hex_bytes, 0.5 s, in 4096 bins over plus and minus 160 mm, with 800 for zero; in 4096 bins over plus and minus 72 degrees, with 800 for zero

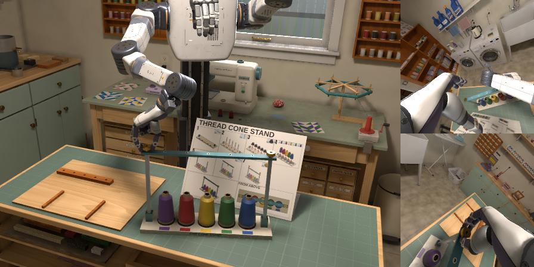R -155 548 1138, 0 100 0, -100 0 7, 18, tips 14 30 124, 23 64 125, 6 63 125, -11 42 56, -22 42 51. L -1 205 1264, 0 100 0, -17 0 99, 96, tips 15 12 123, 21 -106 124, 4 -106 125, -13 -107 122, -28 -104 102. Base. Camera 840, 1 40 92, 100 -2 0

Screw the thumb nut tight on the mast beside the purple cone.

7FF7FF8048047FF8F7BBD7DF7068418108A981C80688F82C8027F4804800800800800800800800800800000800800800800800800800800800800800800800800800800800800
